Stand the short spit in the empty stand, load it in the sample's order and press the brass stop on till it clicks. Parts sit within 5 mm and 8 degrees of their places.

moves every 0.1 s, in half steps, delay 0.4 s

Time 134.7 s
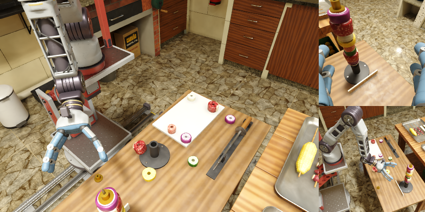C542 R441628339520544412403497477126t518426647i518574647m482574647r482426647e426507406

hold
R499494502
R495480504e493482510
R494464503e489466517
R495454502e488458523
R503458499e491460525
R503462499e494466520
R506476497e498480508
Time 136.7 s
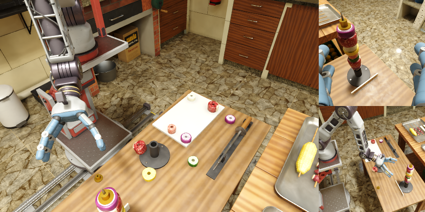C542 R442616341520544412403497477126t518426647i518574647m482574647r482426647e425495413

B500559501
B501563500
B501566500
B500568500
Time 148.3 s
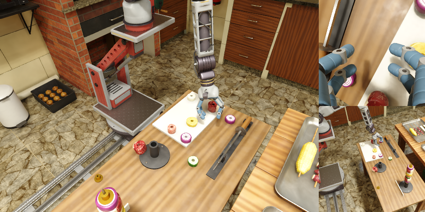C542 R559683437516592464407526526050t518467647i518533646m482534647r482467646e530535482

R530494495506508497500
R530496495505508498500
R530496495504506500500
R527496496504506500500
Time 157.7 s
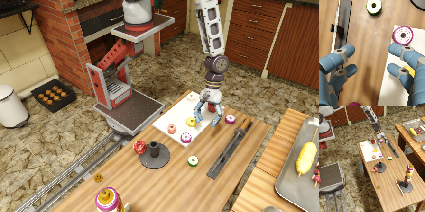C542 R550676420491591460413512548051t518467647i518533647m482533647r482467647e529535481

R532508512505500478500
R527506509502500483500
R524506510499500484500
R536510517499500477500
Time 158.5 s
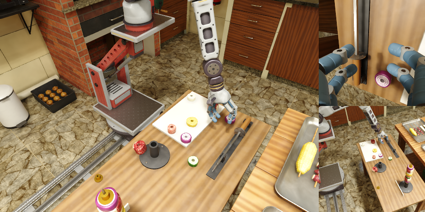C542 R569679427528591471424540552051t518467647i518533647m482533647r482467647e527537479

R540534501492500485500
R522524498497498494500
hold
R500502500
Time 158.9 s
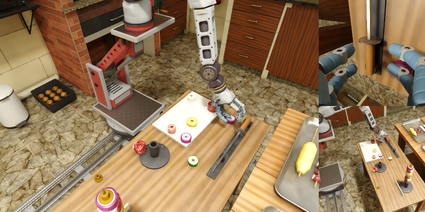C542 R583683431548581467436558550051t518467647i518533647m482533647r482467647e531544480

hold
hold
hold
R506512497t500502500i500497500m500498500r500503500
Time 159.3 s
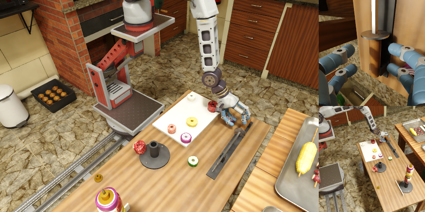C542 R589688431554577465440564548051t518467647i518533647m482533647r482467647e534552480

R513524493t500505500i500495500m500495500r500506500
R518532491t500505500i500495500m500495500
R518532491t500505500i500494500m500494500r500506500
R517530493t500505500i500494500m500494500r500506500
R512524495t500505500i500494500m500494500r500506500
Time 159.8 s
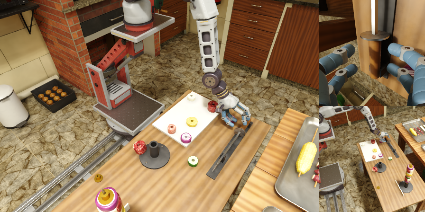C542 R590690430554577465440564548049t518468647i518532647m482533647r482468647e534553479

R506512497t500505500i500494500m500494500r500506500
R503504499t500505500i500494500m500494500r500506500
Rt500505500i500494500m500494500r500506500
Rt500505500i500494500m500494500r500506500
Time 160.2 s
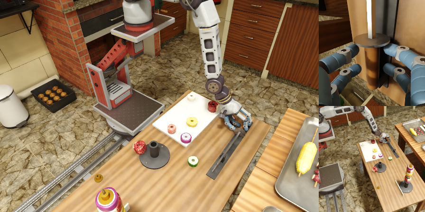C542 R594697429554577465440564548035t518474647i518525647m482526647r482475647e536561479

Rt500505500i500494500m500494500r500501500
R500500500t500505498i500491497m500492497r500510496
Rt500516493i500476489m500476489r500526488
Rt500526486i500463478m500464478r500539477
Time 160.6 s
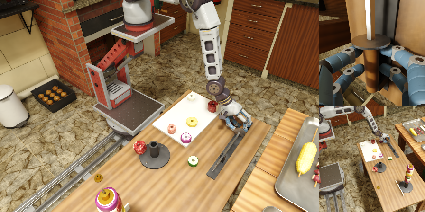C542 R594698428554577465440564548023t518480647i518519647m482519647r482480647e536563479

Rt500528485i500460475m500461476r500541475
hold
Ri500461476
Rr500540477
R500496500
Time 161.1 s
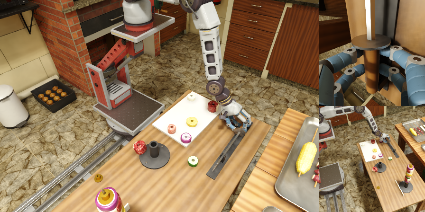C542 R594698428554577465440564548017t519483646i518516647m482517646r482483646e536563479

R500488500
R500480500
R500476500
R498478499
R500484500
hold
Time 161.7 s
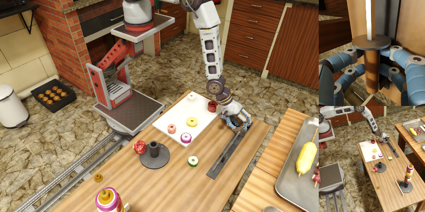C542 R595696428554577465440564548017t519483646i518517647m482517646r482483646e536562479

hold
hold
R498478499
R496454498
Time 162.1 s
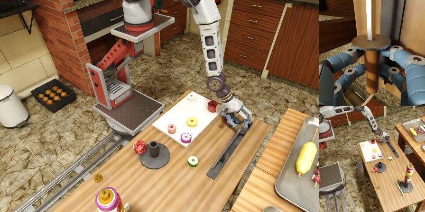C542 R594693428554577465440564548017t519484646i518517647m482517646r482483646e536558480

R483436493501500507500
R465436489503498515500
R446448483503498524500
R432468478503500533500
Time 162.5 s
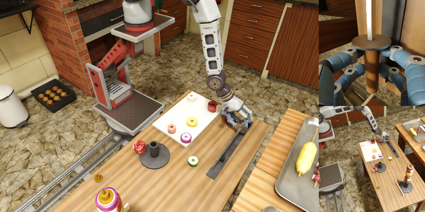C542 R594690428554577465440564548017t519484646i518517647m482517646r482483646e536556480

R428478478500500538500
R432482478498500538500
R449488485499502529500
R465490489496502520500
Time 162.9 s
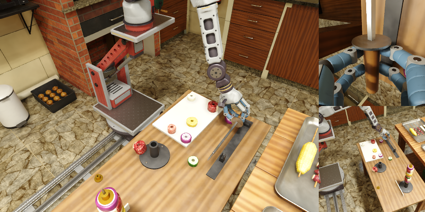C542 R585678426544584467432554549017t519484646i518517647m482517646r482483646e532543481

R473490491494502515500
R476492490494502515500
R473494491493500517500
R461490488491500522500i500460474r500539477
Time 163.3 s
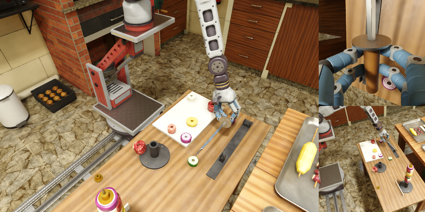C542 R572675422524591467422538549017t519484646i518517647m482517646r482483646e529536481

R448486484489502530500
R441486483485502533500
R440486484484500535500
R440486484481500535500
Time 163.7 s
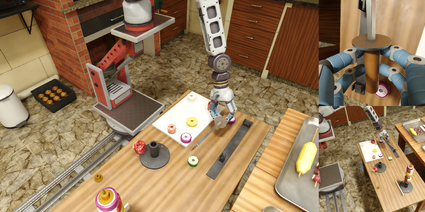C542 R565674420511592464417529548017t519484646i518517647m482517646r482483646e529535482

R440488484480500534500
R440488484477500531500
R440488484477500531500
R440488484475498530500
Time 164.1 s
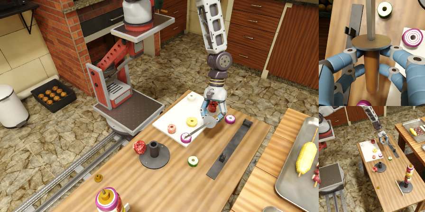C542 R552671416489588454412513546017t519483646i518517646m482517646r482483646e529533483

R440490484473496529500
R436488484473496526500
R434488483473494526500
R430488483472494524500
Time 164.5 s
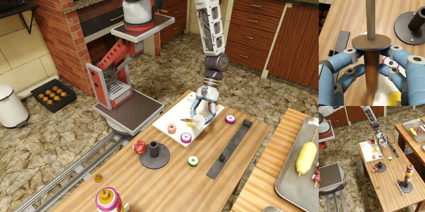C542 R538667412470575441411500545017t519483646i518516646m482517646r482483646e530535483

R429488481469492520500
R423488480467490516500
R421486479466490514500
R419486478466488509500
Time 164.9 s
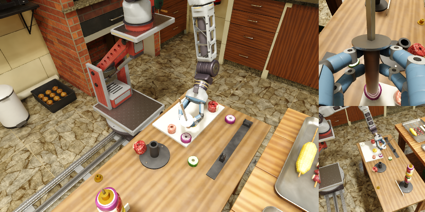C542 R524664408460554426410491542017t519483646i518516646m482517646r482483646e530540480

R419486478466486505500
R421496479466488500500
R427508480468488497500
R450524487480492496500
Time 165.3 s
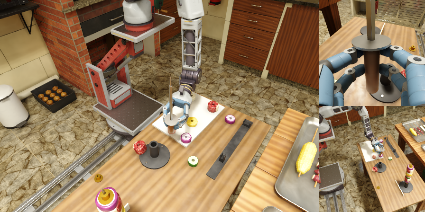C542 R507661403461530413408490537017t519483646i518516646m482517646r482483646e524547473

R476532494490496497500
R496524498
hold
R499500502
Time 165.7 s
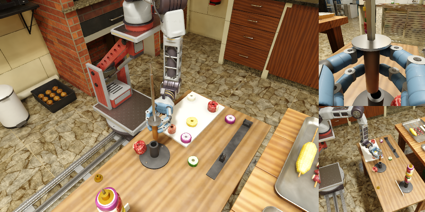C542 R491661399470509405405499530017t519483646i518516646m482517646r482483646e510558464

hold
hold
hold
R500512496
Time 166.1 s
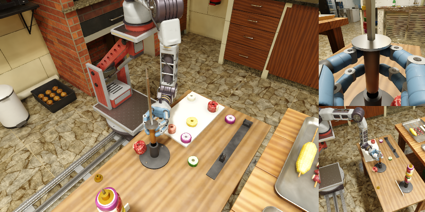C542 R490664398471507404404500529017t519483646i518516646m482517646r482483646e507565462

R501524494502500501500
R500526496
R501524498
R500530500
R500536500
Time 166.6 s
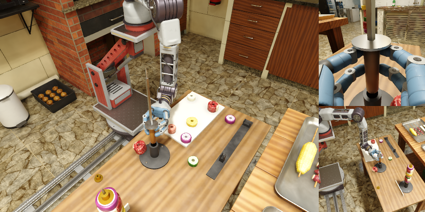C542 R489665398471507405404500529017t519483646i518516646m482517646r482483646e506566462

R500540500
R501536498
R500522500
hold
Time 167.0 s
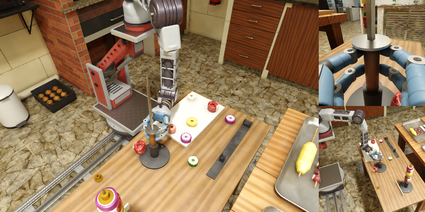C542 R490671398471508405404499529017t519483646i518516646m482517646r482483646e507572461

hold
hold
hold
Rt500526487m500480491r500519492
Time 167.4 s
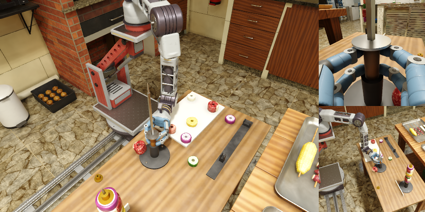C542 R490679398471508405404499529017t519483646i518516646m482517646r482483646e506579462

Rm500509500r500491500
Rm500507499
Rm500507499r500492499
Rm500510500r500490500
Rm500512501r500490500
hold
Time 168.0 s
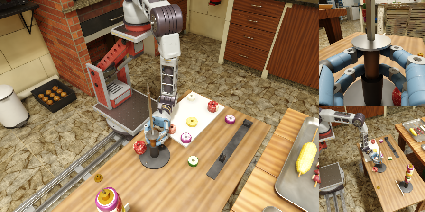C542 R490679398471508405404499529017t519483646i518516646m482518646r482482646e506579462

hold
hold
hold
R500508500505500498500
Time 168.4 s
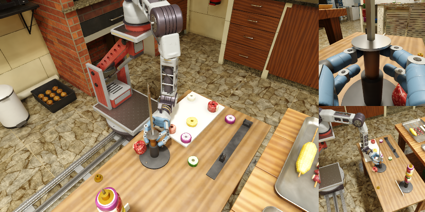C542 R490679398471508405404499529017t518483646i518516646m482529646r482470646e506579462

R500518500511500497500
R500524500511500497500
R501524503511500497500
R501522503513500498500
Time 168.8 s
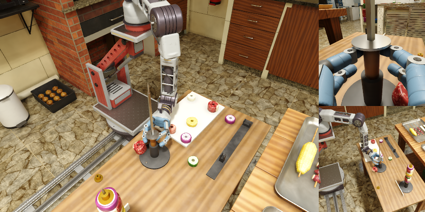C542 R490679398471508405404499529017t518483646i518516646m482534646r482466646e506579462

R502518501511500497500
hold
hold
R500502500
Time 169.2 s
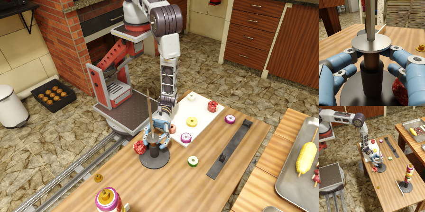C542 R490684398471517406404500529017t519483646i518516646m482534646r482466646e506579461

hold
Rt500520491i500468483r500501501
R500500500t500507498i500488496r500501500
R500498500t500499500i500500501r500499500
Ri500501500m500501500
R501498503m500502500r500498500
R506496519t500500499i500500499r500498500
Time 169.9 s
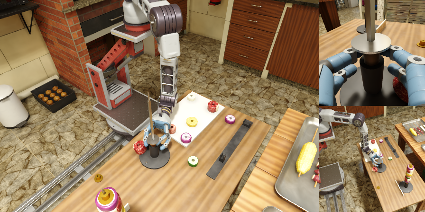C542 R490686398471520406404500529017t519483646i518516646m482534646r482466646e506579461

R513496541t500498500i500502499m500504500r500496500
R522496557502496501500t500491500i500508499m500507500r500493500
R530494559504490502500t500484500i500515500m500510500r500490500
R538496547508480502500t500483500i500518500m500512500r500488500
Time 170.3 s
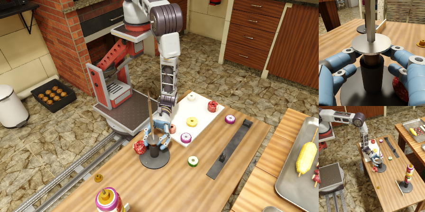C542 R490686399471520406404500529022t519481646i518519647m482535646r482465646e506578461

R546498533512472502500t500485500i500517500m500512500r500488500
R547500522514468503500t500489500i500514500m500511500r500489500
R546502520514466503500m500506500r500494500
R544500516514466503500m500502500
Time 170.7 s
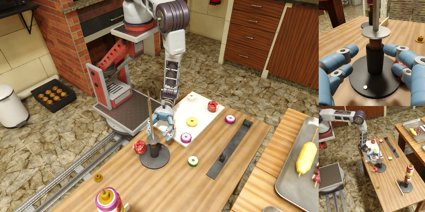C542 R494685409475522406403499526037t519473646i518525646m482541646r482459646e512576464

R542500515514466503500m500499500r500501500
R539500512512466502500m500498500r500502500
R537500508512466502500m500497500r500503500
R531502505514466503500m500497500r500503500
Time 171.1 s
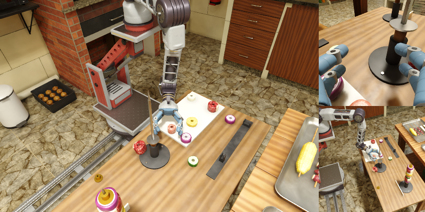C542 R507685415499532405400495499072t519456646i518544646m482554646r482446646e513571464

R529500501514466503500m500497500r500503500
R523500499514466503500m500497500r500503500
R522500496515466501500m500497500r500503500
R521500495515468501500m500497500r500503500
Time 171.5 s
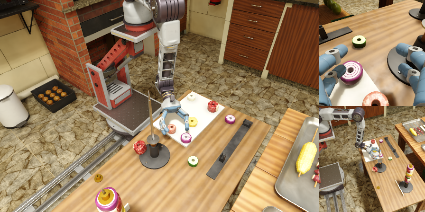C542 R516685418521542412404495474073t519456646i518545646m482552646r482448646e508566462

R518500496512470502500m500497500r500503500
R515500497508476502500m500497500r500503500
R510500498506484501500m500497500
R505500498504492500500
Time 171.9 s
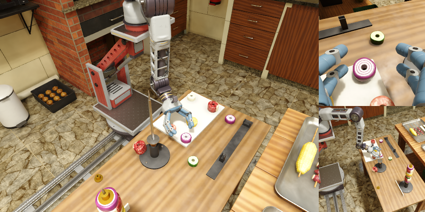C542 R522686418541551424413497451073t519456646i518545646m482549646r482451646e499560460

hold
R500500500
hold
R500502500t500502500i500498500m500498500r500502500
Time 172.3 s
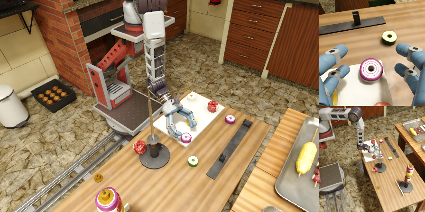C542 R525686418551556435422500438073t519456646i518545646m482546646r482454646e493556459

R504514497t500506500i500494500m500494500r500506500
R507530495t500509500i500491500m500491500r500509500
R508540493t500511500i500489500m500489500r500511500
R508542493t500511500i500488500m500489500r500512500
R507536495t500501500i500497500m500497500r500503500
R506528497t500505499i500492499m500492499r500508499
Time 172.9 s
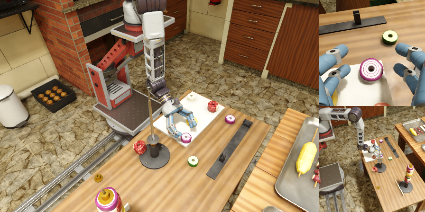C542 R525687417552556435422500438069t519458646i518543646m482544646r482456646e493557458

R504516497t500501500i500499500m500498500r500501500
Rt500504500i500497500m500499500r500504500
Rt500501501i500497500m500496500r500504500
Rt500504499i500491498m500489498r500510498
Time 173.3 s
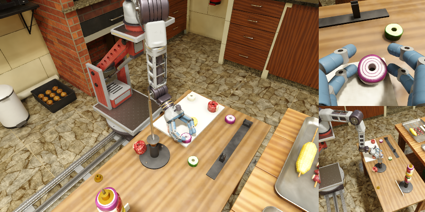C542 R527696416552556435422500438046t519469646i518531646m482533646r482467646e494566458

Rt500507498i500487497m500484497r500515497
Rt500507498i500489497m500484496r500515497
hold
Rt500495502i500510503m500497500r500502501
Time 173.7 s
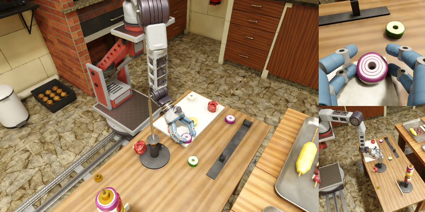C542 R528697416552556435422500438041t519471646i518529646m482532646r482468646e495567458

R499494502m500496500r500502501
R499472502m500495500r500503501
R498444499
R492422498500504500500m500494500r500506500
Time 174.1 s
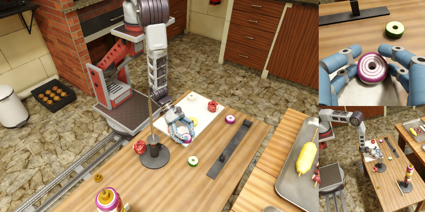C542 R528697415552556435422500438022t519478644i518516643m482531646r482470646e495567458

R483410498500508500500
R471404496500514500500m500494499r500507499
R462402496500520500500m500493499r500508498
R457402496500522500500
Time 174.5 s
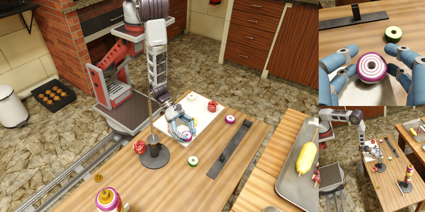C542 R527691416552556435422500438039t519473646i518527647m482531647r482469647e495561458

R456404493500522500500m500492498r500509498
R455404492500522500500
R455402495500522500500r500509498
R455402495500522500500m500491498r500510498
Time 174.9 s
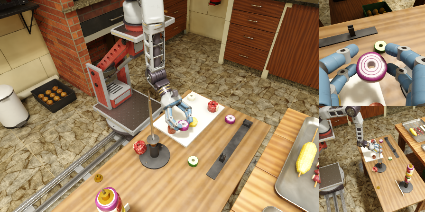C542 R522674415546556431417500444039t519472646i518528647m482530647r482469648e492541462

R456404493500522500500r500510497
R455404492500524500500
R454402494500524500500m500490498r500511497
R456402493500522500500
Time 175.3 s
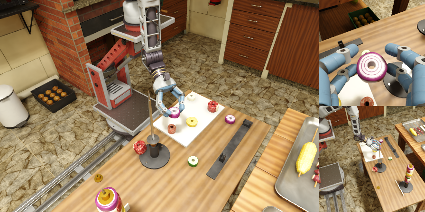C542 R511650414533556424408500461039t519472646i518528647m482530647r482469647e488520471

R458404494500522500500m500489497r500511497
R458408494500522500500r500512497
R463420494500518500500
R473440495499514502500m500488497
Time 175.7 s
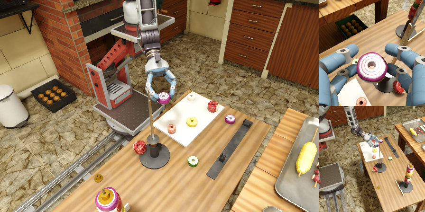C542 R501628412519556419403500477039t519472646i518528647m482530647r482470647e484501484

R483462498499510502500r500513497
R492482498
Rm500487497r500514497
hold
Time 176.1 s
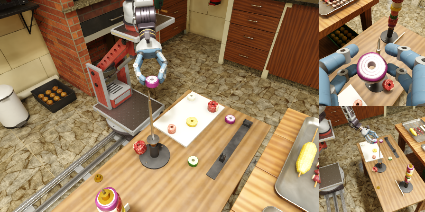C542 R492611411508556418400501491039t519472646i518528647m482530647r482470647e480487499

hold
R502500483r500515497
R503500463m500486497
R504500446
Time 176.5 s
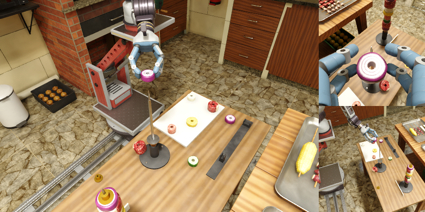C542 R489604410503556417400500496039t519472646i518528647m482530647r482470647e479484504

R502500440r500515496
R502514454m500485497r500516496
R501528471
R502532488
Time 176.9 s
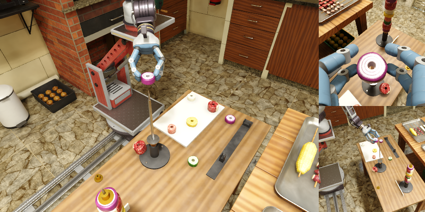C542 R489604405503556417400500496039t519472646i518528647m482530647r482470647e479485502

R501530498m500484497
R500518500m500484496r500517495
R500506500
hold
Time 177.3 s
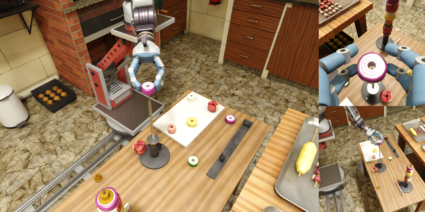C542 R489608396503556417400500496039t519472646i518528647m482530647r482470647e480490495

Rm500483496r500517495
Rr500518495
R500502500
R500512500
R500524500m500482495
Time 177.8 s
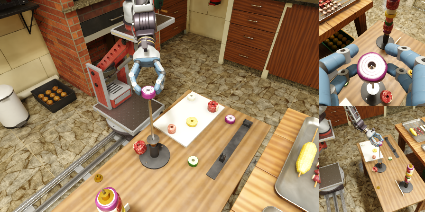C542 R490611396503556417400500496039t519472646i518528647m482530647r482471647e480492492

R500532500
R500532500r500519495
R500520500m500482495
R500506500
Rm500481495
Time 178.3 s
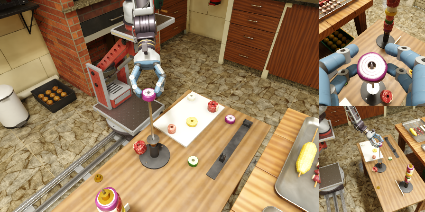C542 R490614396503556417400500496039t519472646i518528647m482529647r482471647e481494490

hold
R500504500r500520494
R500526500
R500552500
R501578498m500480494
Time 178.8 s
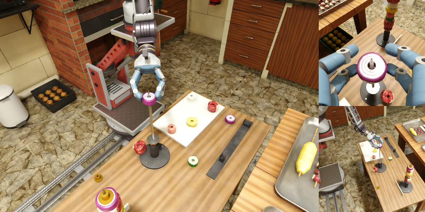C542 R490618396503556417400500496039t519472646i518528647m482529647r482471647e481497487

R500594500r500521494
R500604500
R500604500
R500606500
